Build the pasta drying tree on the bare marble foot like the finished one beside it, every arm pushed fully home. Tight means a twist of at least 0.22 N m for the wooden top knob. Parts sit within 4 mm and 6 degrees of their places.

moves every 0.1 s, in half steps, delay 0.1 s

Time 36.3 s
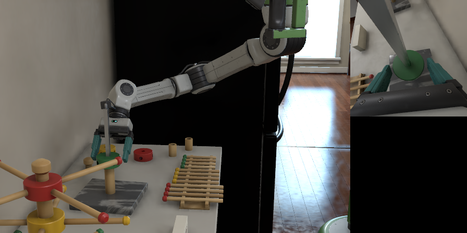C516 R450637606486571431402500520088e524595697

R519482568502498500500
R527490576502496498500
R537506583502496496500
R546518595504496496500
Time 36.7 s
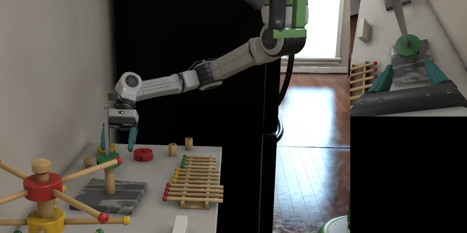C516 R455636622488572431402500518068e533595705

R554522605506494496500
R556522613506494498500
R556518617506494498500
R558518617506494498500e577502533
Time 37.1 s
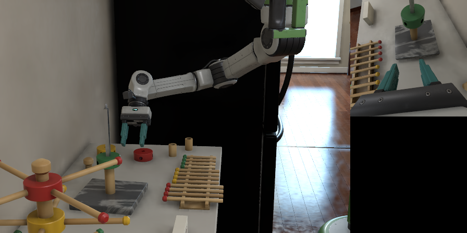C516 R465640642491574433401501515052e544595713

R558518617504496498500
R560522615504496498500
R560526615506496498500
R560526613506498500500
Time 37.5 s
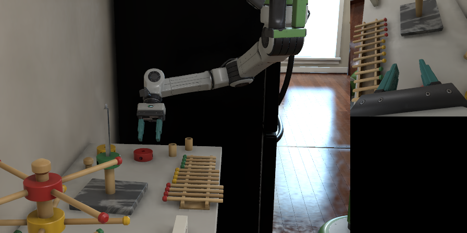C516 R478644667493576436401502512052e561595719

R560522613506498500500
R558518607506498500500
R554516597506500500500
R545516579
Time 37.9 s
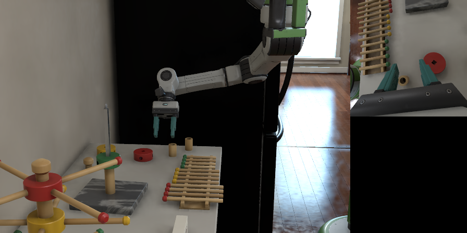C516 R490649690494579439401501511052e575593723

R533518559502500500500
R521518536
R512514516502500500500
R506508504
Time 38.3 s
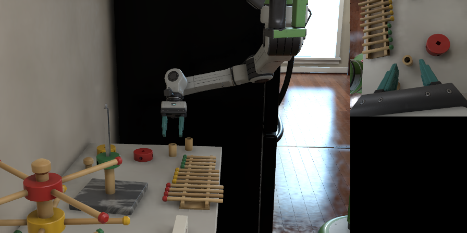C516 R497653701493580440401500512052e581593724

R502504500
hold
hold
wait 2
R500504496
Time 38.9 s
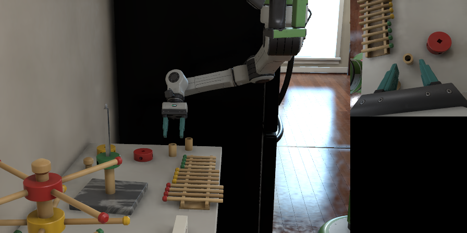C516 R497653701493580440401500512052e582593723

R500510490
R498524480
R498534472
R497538468
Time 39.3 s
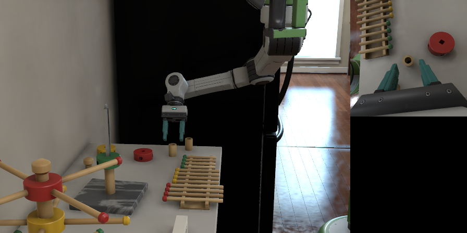C516 R497657699493580440401500512052e581594723

R498534472500500500460
R498526480500500500460
R498516488500500500460
hold
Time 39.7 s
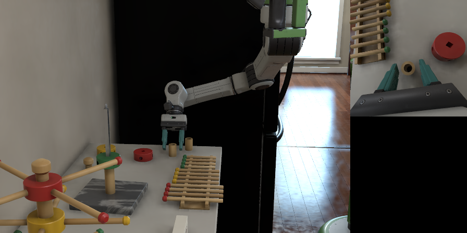C516 R496664693493580440401500511043e580599720

R500502500500500500460
R500500500500500502466
hold
hold
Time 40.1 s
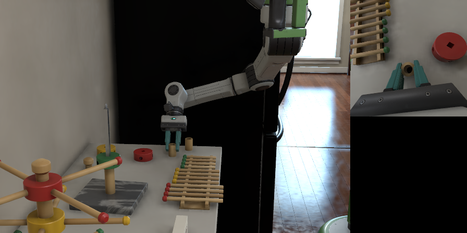C516 R496664693493580440401500511027e581599720

R500492500
R500484498
R496468490500500498500
R488456478500498498500
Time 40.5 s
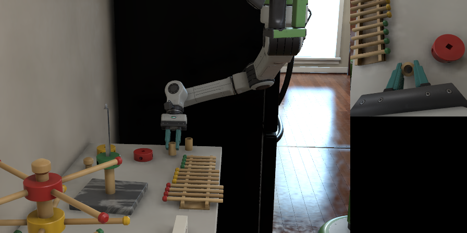C516 R496661692493580440401500512027e581598721

R477448458500496498500
R469444440498494496500
R459440423498494494500
R453434413498494496500
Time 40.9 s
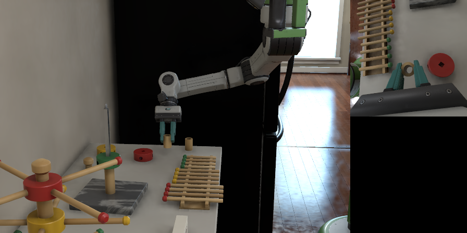C516 R489649680498580440400503508027e573593723

R453428409500496496500
R455424411
R455422413500498498500
R455420411
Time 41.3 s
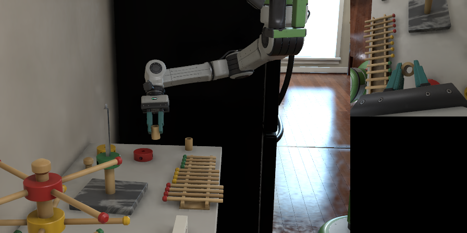C516 R479633661501580440400505505027e557587722

R453420409
R453422409
R453424409
R455424409500502502500
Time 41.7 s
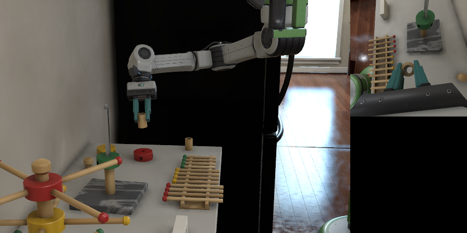C516 R471619644502580440400506505027e544580719

R455424409
R455424409500504504500
R455422411500506506500
R457420413500506506500
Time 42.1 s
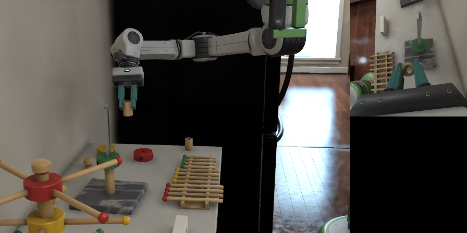C516 R461603625499580440400504507027e527570712

R461428417498504506500
R461438423498504504500
R467458433498504504500
R473476442
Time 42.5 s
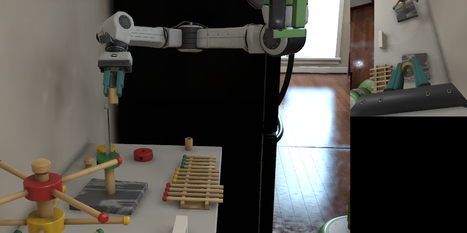C516 R452588608494580440401501510027e514560701

R481490462500502502500
R488496478
hold
R500500498
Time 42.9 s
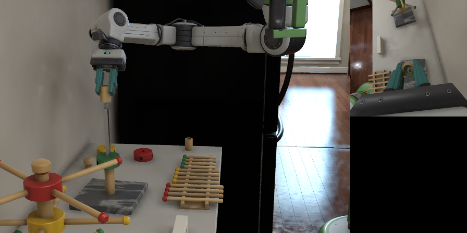C516 R448586600493580440401500511027e508557694

hold
hold
R500500500
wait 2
R500506500
R502512500
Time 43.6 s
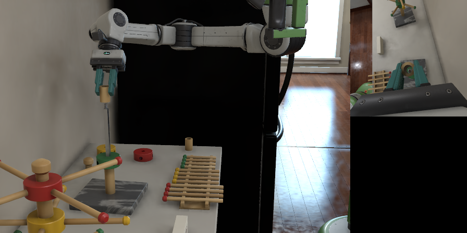C516 R448586600493580440401500511027e508557694

R502518502
R502522502
R500526500
R500528500
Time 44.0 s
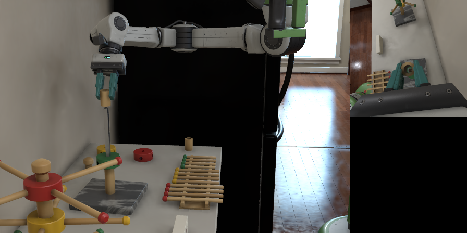C516 R449590600493580440401500511027e508559694

R500534500
R500544500
R500562500
R500574502
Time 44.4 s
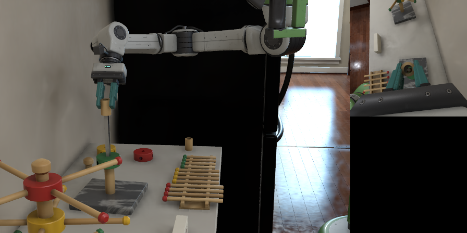C516 R449598600493580440401500511027e509564694

R500582500
R500582500502500500500
R502580500
R500572500
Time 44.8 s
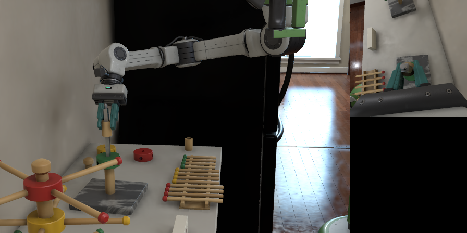C516 R449615600493580440401500511027e511573694

R500558500
R500540500
R500524500
R500512500
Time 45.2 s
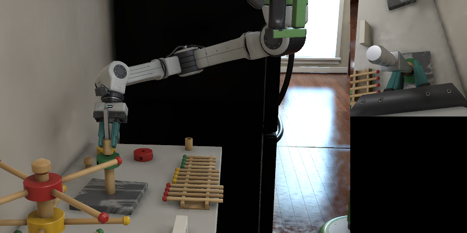C516 R449628600493580441401500511027e512580692

hold
hold
hold
R500504500500500500519
hold
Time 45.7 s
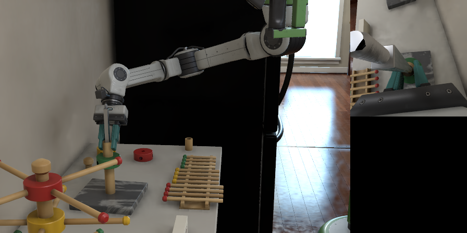C516 R449629600493580440401500511027e512581692

hold
hold
hold
hold
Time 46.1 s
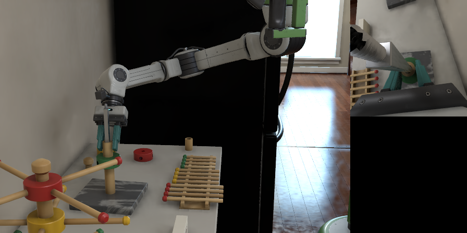C516 R449629600493580440401500511039e512581692

hold
hold
R502496504
R502496510
R502492524500500500540
